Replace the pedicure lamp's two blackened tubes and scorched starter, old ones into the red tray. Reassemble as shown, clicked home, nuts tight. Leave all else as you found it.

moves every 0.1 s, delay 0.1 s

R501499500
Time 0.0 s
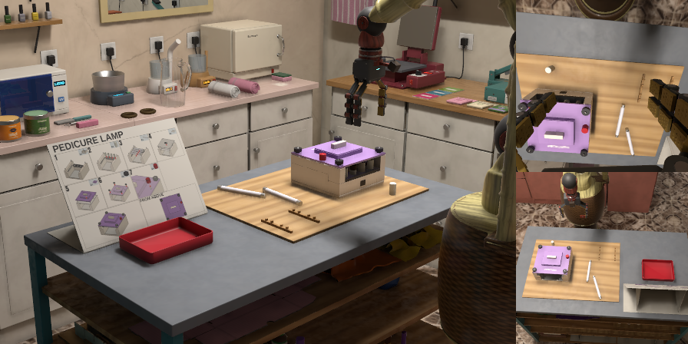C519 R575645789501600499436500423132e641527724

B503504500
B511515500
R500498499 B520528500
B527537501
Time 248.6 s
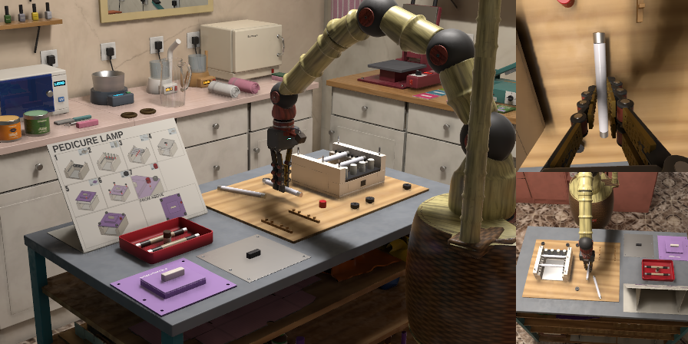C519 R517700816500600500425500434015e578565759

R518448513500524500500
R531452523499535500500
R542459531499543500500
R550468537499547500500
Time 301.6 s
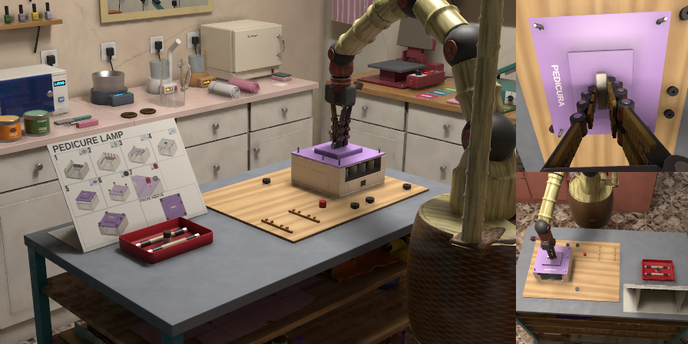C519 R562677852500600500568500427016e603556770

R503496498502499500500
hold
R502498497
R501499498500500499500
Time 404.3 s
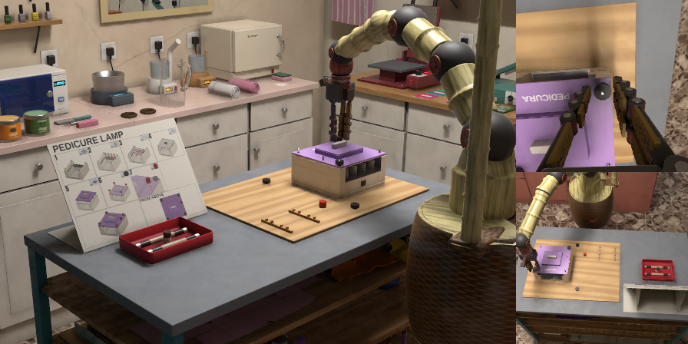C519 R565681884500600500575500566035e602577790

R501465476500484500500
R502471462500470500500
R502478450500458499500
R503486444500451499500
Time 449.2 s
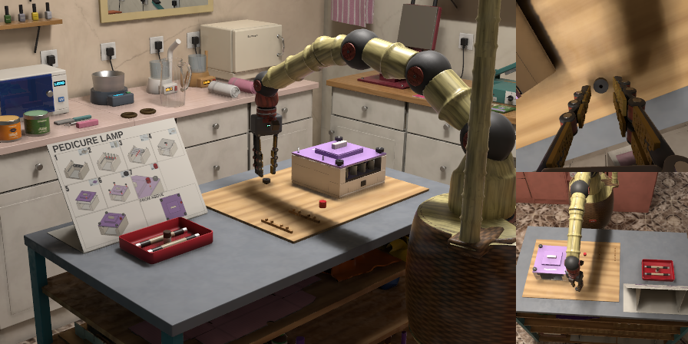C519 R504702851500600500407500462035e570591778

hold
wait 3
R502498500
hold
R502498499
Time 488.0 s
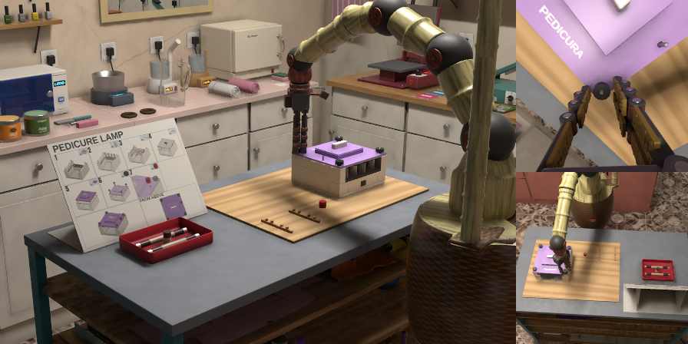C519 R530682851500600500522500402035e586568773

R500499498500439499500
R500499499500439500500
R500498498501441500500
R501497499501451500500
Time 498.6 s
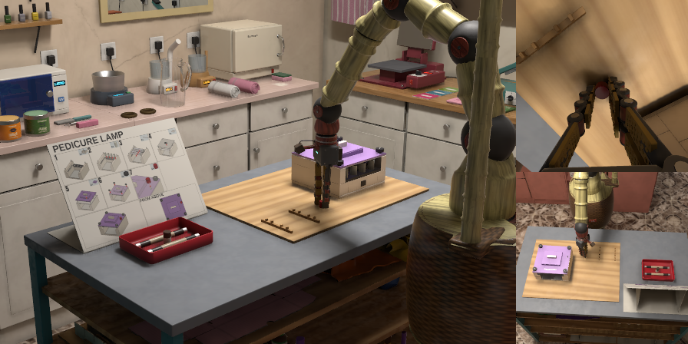C519 R547709798500600500477500597021e591555752

R502451507500491500500
R504442513499487499500
R503438526500483499500
R504442535500482499500
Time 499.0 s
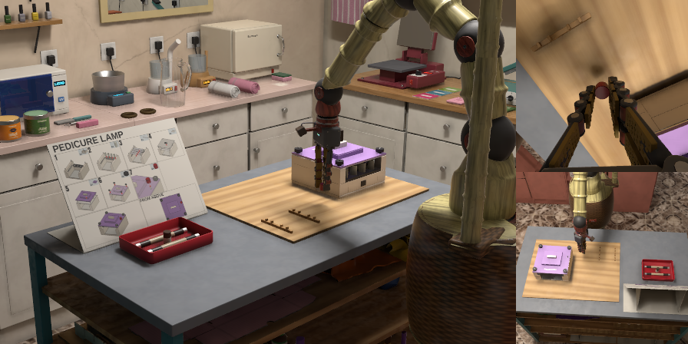C519 R547692801499600501466499594021e597547746

R505450545499482499500
R506458551499482499500
R507472552500484499500
R506486548501486500500
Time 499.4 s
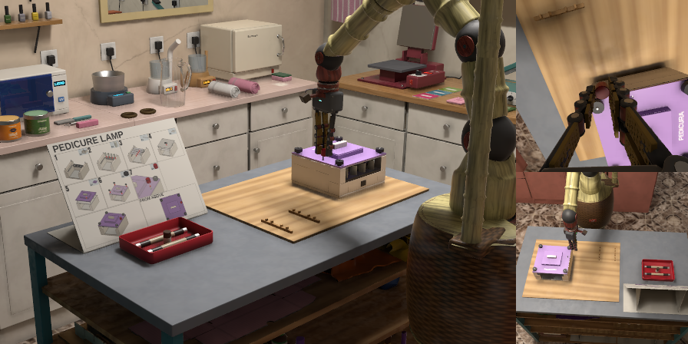C519 R549670821500600499441500581021e602544751

R505501534501490500500
R503510519501495500500
R501509506501498500500
hold
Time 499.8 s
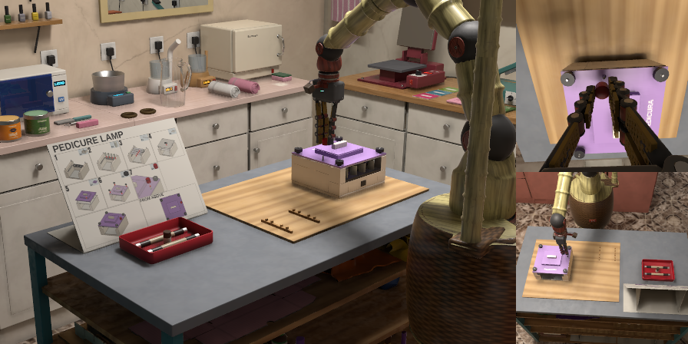C519 R550672833500600499432500574021e601548758

hold
R501498499
hold
R499502499
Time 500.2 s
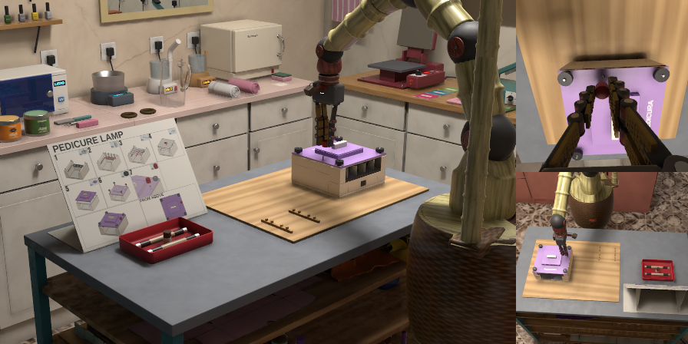C519 R550672833500600500432500573021e601548757

R498506497
R497510495
R497510495
R498509495
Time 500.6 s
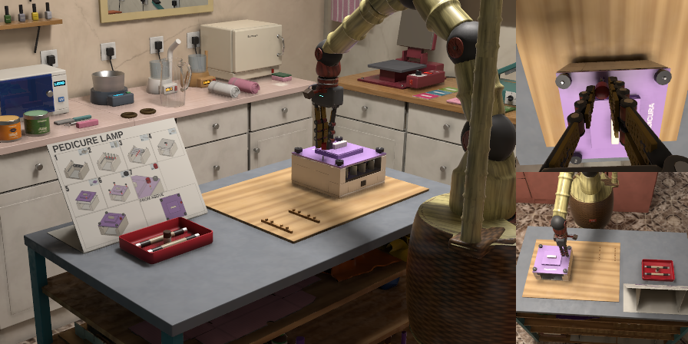C519 R550674833500600500432500573021e600549758

R499507497
R500507498
R500507499
R501506499
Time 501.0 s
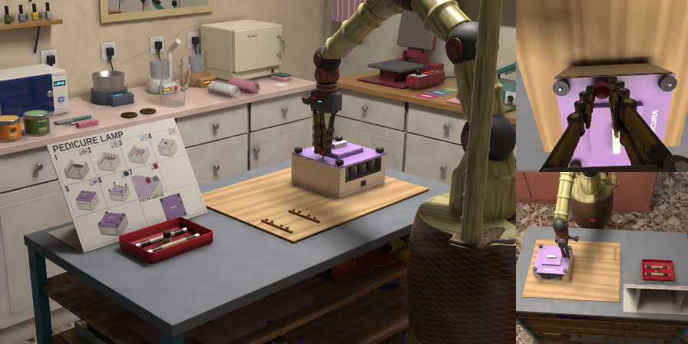C519 R549678832500600500432500573021e599551759

R501502499
hold
hold
hold
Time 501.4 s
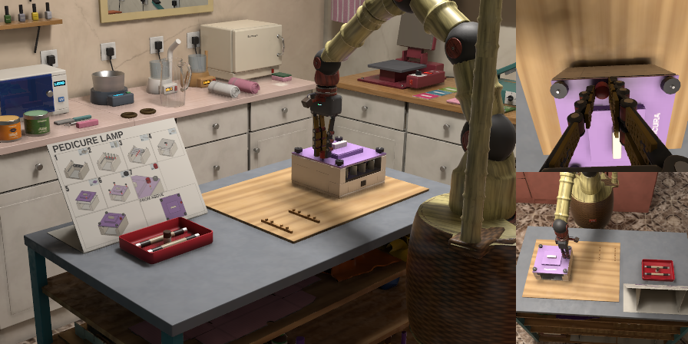C519 R549680832500600500432500573021e598551760

hold
hold
R501498498
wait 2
R501502498
R501506498
R501509498
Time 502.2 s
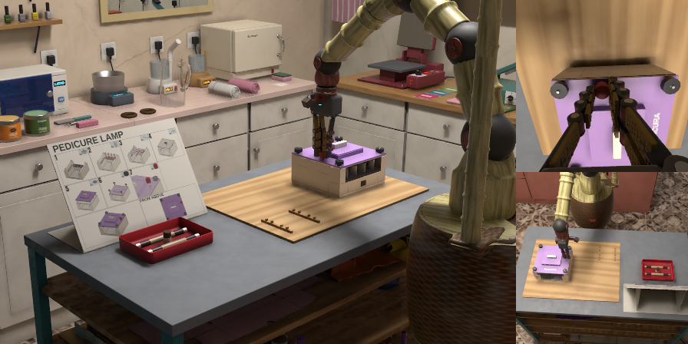C519 R549681832500600500432500573021e598552760

R502509497
hold
R502505497
hold
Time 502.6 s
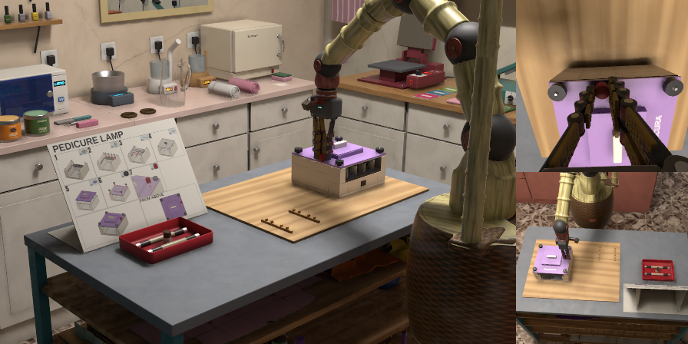C519 R549682832499600500432499573021e598552760

hold
R501500498
R501496499
hold
R501495499
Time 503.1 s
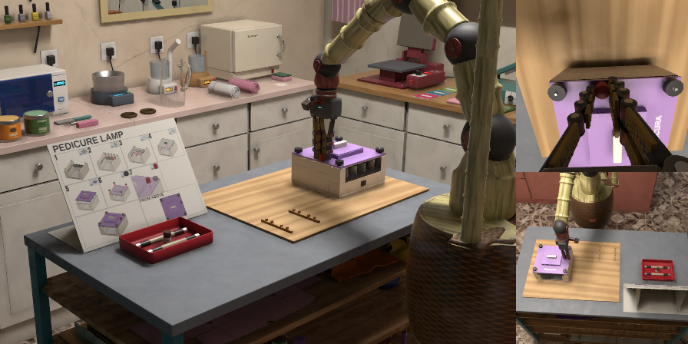C519 R549682832500600499432500573021e598552760

hold
hold
R501497499
R501498499501500500514
hold
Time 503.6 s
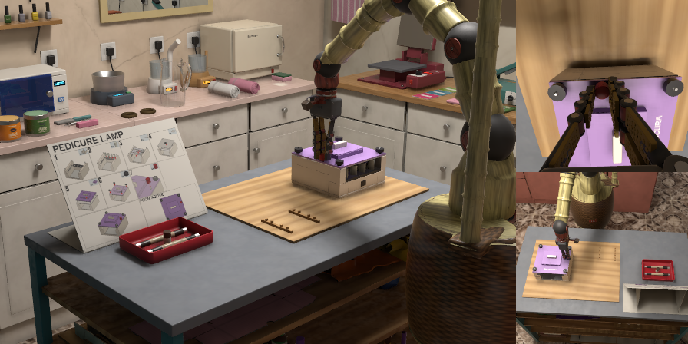C519 R549682832500600500432500573021e598552760

hold
hold
hold
hold
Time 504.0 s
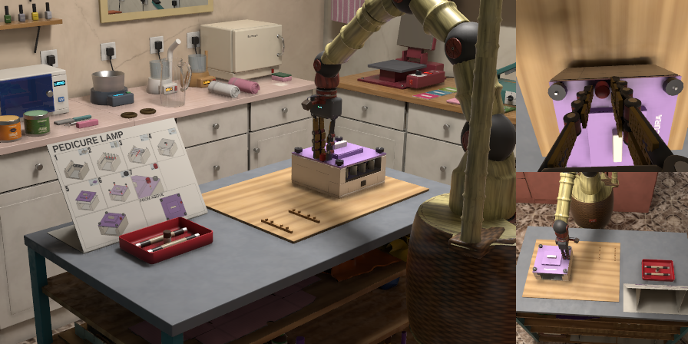C519 R549682832500600500432500573032e598552760

hold
hold
R500491499
R500482499
R500472499500500500500
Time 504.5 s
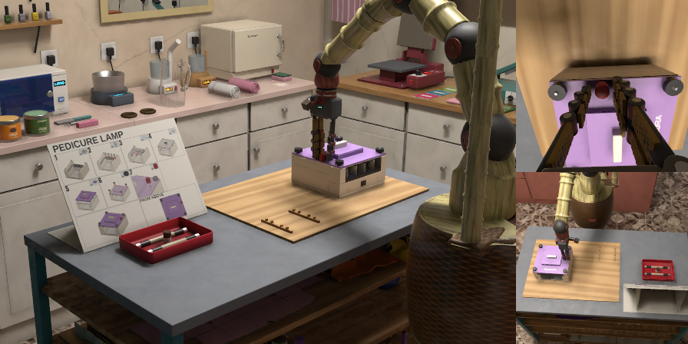C519 R549682832500600500432500573035e598552760

R502468497499500500540
R505465493500500500540
R509464487500500500540
R513462480500500500540
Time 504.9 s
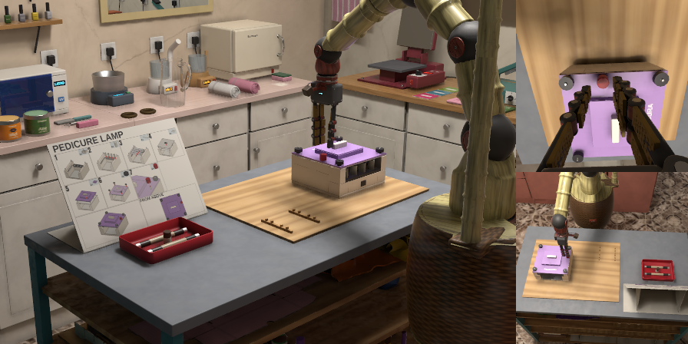C519 R549670831500600500432500573035e601547755

R517462474499500500540
R519466473499500499540
R518472473499500499540
R515480477500500499540
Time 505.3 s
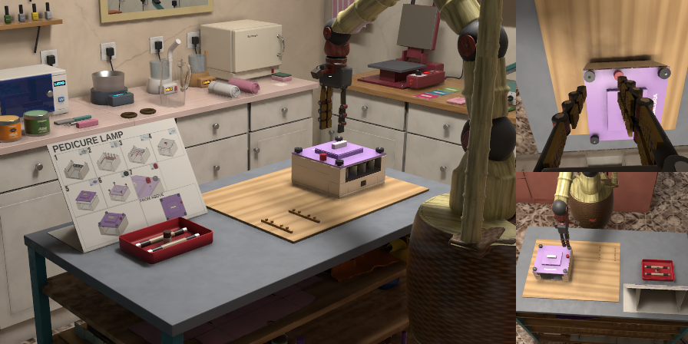C519 R555655822499600500432499573053e609538744

R513486481500500500540
R510493486499500500540
R507498490499500500540
R504500495499500499540
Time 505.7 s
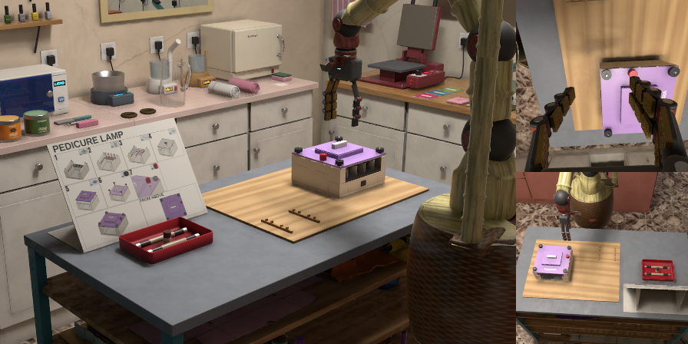C519 R561649814499600500432499573093e614533735

R502499498500500499535
R501498499500500500500
hold
hold
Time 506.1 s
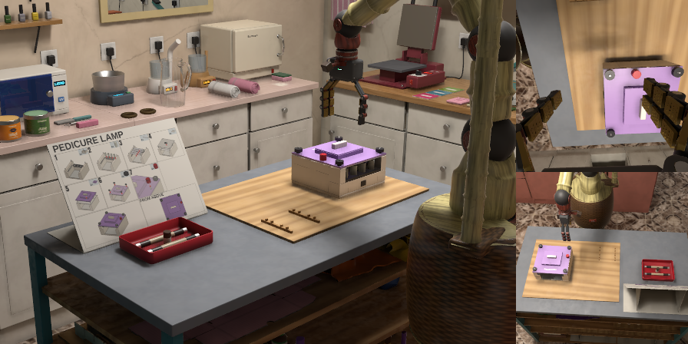C519 R561650813500600500432500573124e615533735

hold
hold
hold
hold
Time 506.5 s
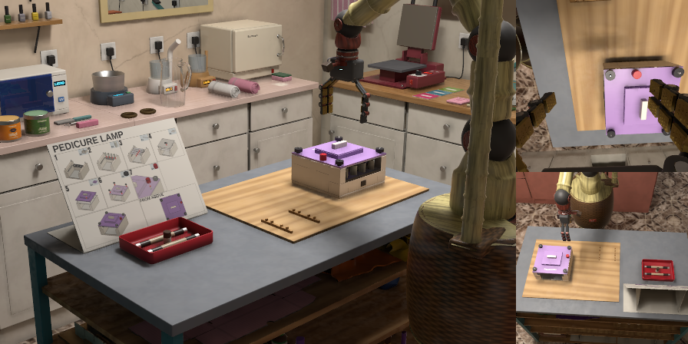C519 R561650813500600500432500573132e615533735

hold
hold
hold
hold
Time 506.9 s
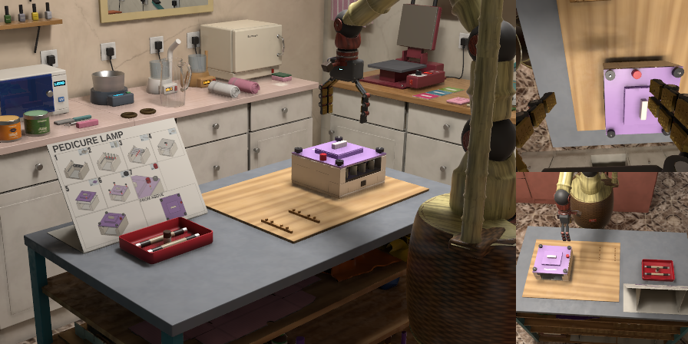C519 R561650813500600500432500573132e615533735

hold
hold
hold
hold
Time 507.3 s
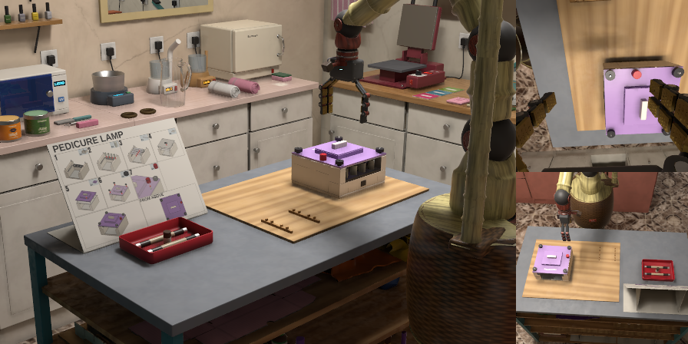C519 R561650813500600500432500573132e615533735

done
